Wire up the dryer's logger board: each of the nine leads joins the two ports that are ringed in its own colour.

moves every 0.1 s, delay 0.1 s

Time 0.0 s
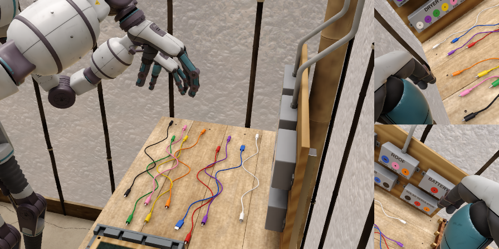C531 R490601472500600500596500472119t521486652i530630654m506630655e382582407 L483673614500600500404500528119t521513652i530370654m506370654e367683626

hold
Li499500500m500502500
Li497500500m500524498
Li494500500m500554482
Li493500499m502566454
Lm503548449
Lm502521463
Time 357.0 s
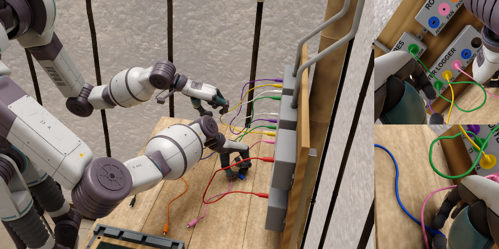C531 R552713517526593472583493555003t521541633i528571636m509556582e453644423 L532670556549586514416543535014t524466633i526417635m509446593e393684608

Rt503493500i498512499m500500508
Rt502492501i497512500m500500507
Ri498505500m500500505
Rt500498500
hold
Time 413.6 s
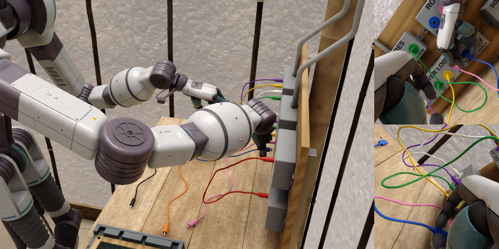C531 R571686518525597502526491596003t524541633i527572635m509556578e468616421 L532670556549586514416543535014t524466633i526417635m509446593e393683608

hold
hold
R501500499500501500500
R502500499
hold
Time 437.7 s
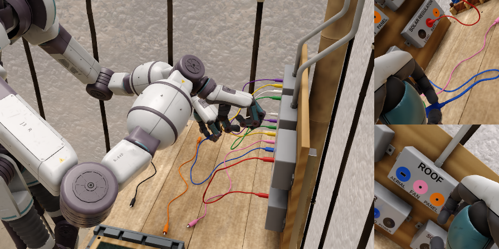C531 R547648490529595489594470482012t524535633i526582635m509554592e450633404 L526684537521598499449511585003t523459633i527428636m509444578e416669621

L502478483500520499500e526486498
L502478485500520499500e526487496
L502477486500521499500
L503478488501521500500
L505477489501520500500
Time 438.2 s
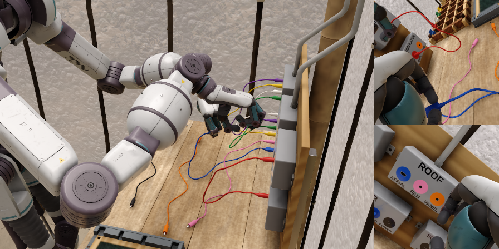C531 R547648490529595489594470482012t524535633i526582635m509554592e450633404 L526673529522597493483511598003t523459633i527428636m509444578e429662620

L509475488501520499500
L518471487501520499500
L528468486501518499500
L539467486501513500500
L545471488501508500500
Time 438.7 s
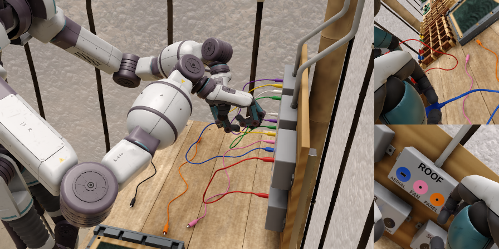C531 R547648490529595489594470482012t524535633i526582635m509554592e450633404 L537659522521597489514509599003t523459633i527428636m509444578e448650612

L547475490
L546479492
L542484492
L539488492
L534493493
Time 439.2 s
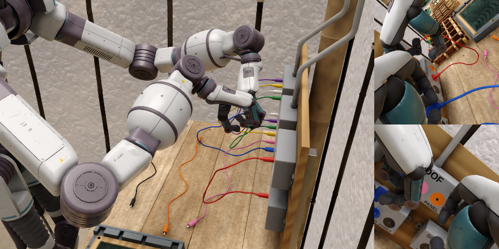C531 R547648490529595489594470482012t524535633i526582635m509554592e450633404 L559649517520597488517508598003t523459633i527428636m509444578e465635598

L529496494
L520499496
L513500497
L506501499
hold
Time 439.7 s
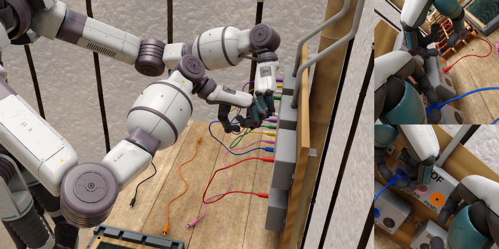C531 R547648490529595489594470482012t524535633i526582635m509554592e450633404 L568648515520597488517508598003t523459633i527428636m509444578e470629592

hold
hold
hold
hold
hold
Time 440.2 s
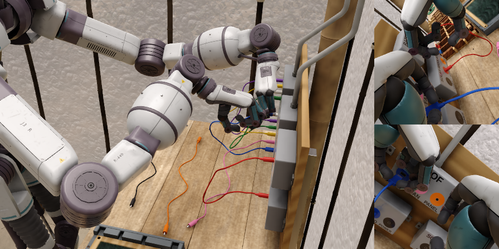C531 R547648490529595489594470482012t524535633i526582635m509554592e450633404 L568648515521597488517508598003t523459633i527428636m509444578e470629592

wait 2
L502499500500500501500
L504498499499501501500
L505497498499501501500
L504499498500501501500
L503499499500501501500
L503499499
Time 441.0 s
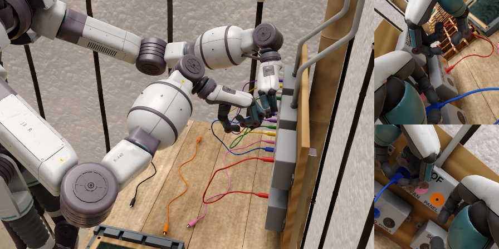C531 R547648490529595489594470482012t524535633i526582635m509554592e450633404 L570647514519597488518509598003t523459633i527428636m509444578e472627589

hold
hold
hold
L501500500
L502500500
hold
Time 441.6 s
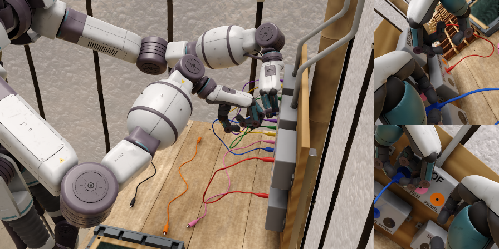C531 R547648490529595489594470482012t524535633i526582635m509554592e450633404 L571647514519597487518509598003t523459633i527428636m509444578e472626589

L502500499
L502500499
hold
L502500500
hold
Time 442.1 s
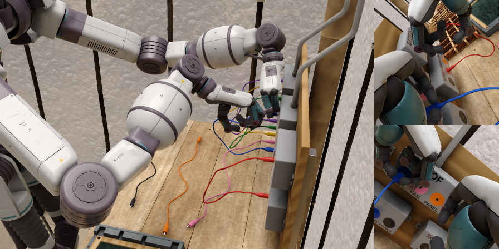C531 R547648490529595489594470482012t524535633i526582635m509554592e450633404 L571647514519597487518509598003t524459633i527428636m509444578e472626588

hold
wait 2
L502499499499500499500
L502498499499500497500
L503498499499500496500
L503498499499500496500
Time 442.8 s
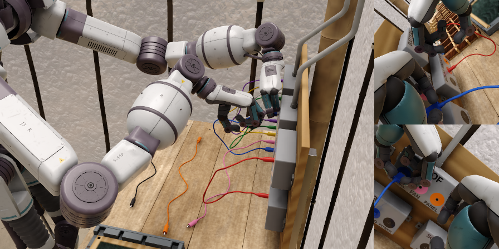C531 R547648490529595489594470482012t524535633i526582635m509554592e450633404 L572646514522597486519510598003t524459633i527428636m509444578e472627589

L503498499499500495500
L504498499499500494500
L504498499499500496500
hold
hold
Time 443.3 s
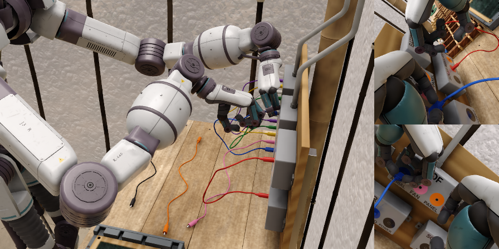C531 R547648490529595489594470482012t524535633i526582635m509554592e450633404 L572645513528595485520510598003t525459633i527428636m509444578e470629591

L503502500t501478489i504521488
Lt502475486i505523485
L504502500499499499500i505524485
L505502499
L506502499500500498500
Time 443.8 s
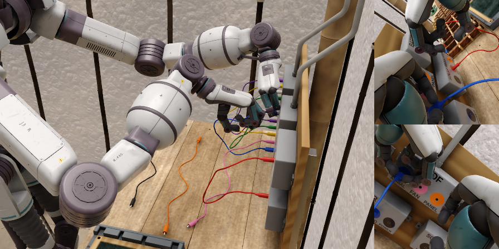C531 R546648490529595489594470482012t524535633i526582635m509554592e450633404 L572645513529594484519511598003t525459633i527428636m509444578e470630591

L507502499500500498500
hold
hold
hold
hold
